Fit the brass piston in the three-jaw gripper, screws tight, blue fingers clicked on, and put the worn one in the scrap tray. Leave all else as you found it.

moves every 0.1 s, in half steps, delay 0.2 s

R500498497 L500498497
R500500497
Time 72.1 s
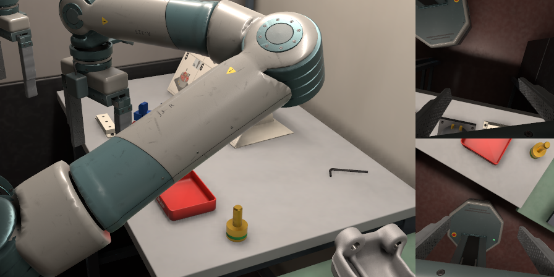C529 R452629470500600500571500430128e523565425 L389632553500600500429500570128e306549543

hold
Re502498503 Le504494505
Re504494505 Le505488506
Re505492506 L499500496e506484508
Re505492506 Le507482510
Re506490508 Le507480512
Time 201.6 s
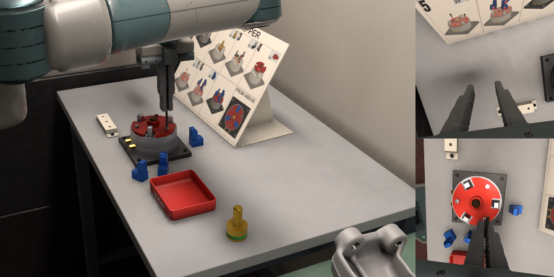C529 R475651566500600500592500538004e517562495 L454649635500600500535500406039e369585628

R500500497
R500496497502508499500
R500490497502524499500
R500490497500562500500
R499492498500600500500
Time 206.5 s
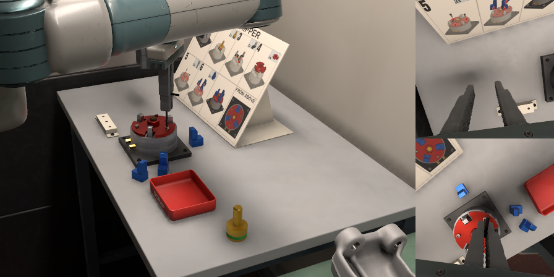C529 R475651566500600499491499400004e517562495 L454649635500600500535500406039e369586628

R500502497500362500500
R500502497502362499500
R500502497502362499500
R500500497502362499500
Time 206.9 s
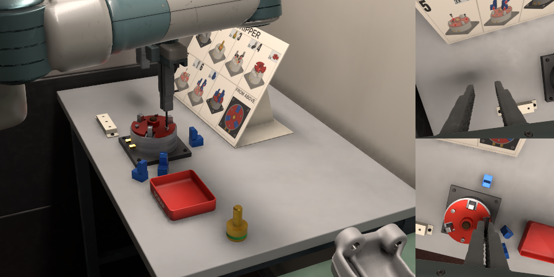C529 R475651566500600499568500427004e517562495 L454649635500600500535500407039e369585628

R500500497500362500500
R500500497500362500500
R500502497502390499500
R500502497502436499500
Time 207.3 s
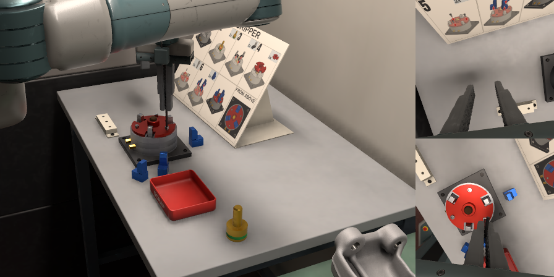C529 R475651566499600500600501503004e517562495 L454649635500600500535500406039e369585628

hold
hold
hold
R500500497
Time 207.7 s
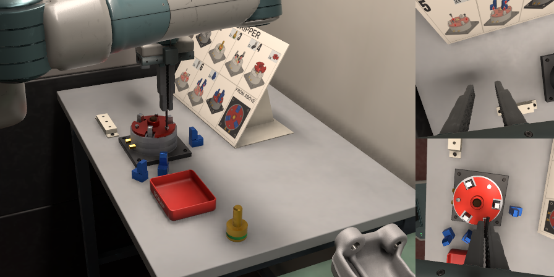C529 R475651566500600500592500540004e517562495 L454649635500600500535500406039e369585628

R500496497502510499500
R500490497502526499500
R500490497499564498500
R499490498500600500500
R499496498500624500500
